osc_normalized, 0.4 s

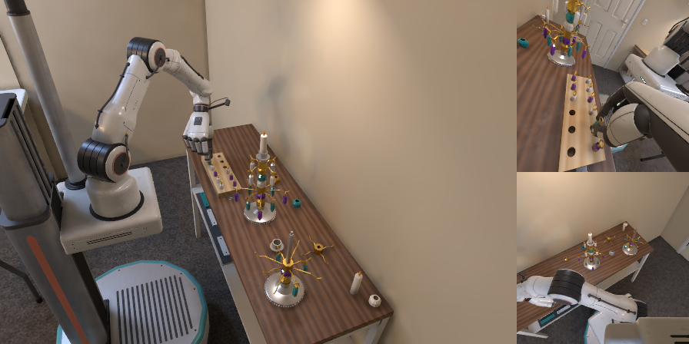R 435 298 66, 8 -10 -99, -50 -87 4, 0, tips 30 54 176, 30 86 178, 8 57 91, -14 54 84, -30 54 77. Base. Camera 170 -952 945, 30 74 -60, 93 -36 3

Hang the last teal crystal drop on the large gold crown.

[-0.069, -0.081, 0.185, 0.014, 0.007, -0.016, 0.99, 0.000, 0.000, 0.000, 0.000, 0.000, 0.000, 0.000, 0.000, 0.000, 0.000, 0.000, 0.000, 0.000, 0.000, 0.000, 0.000, 0.000, 0.000]
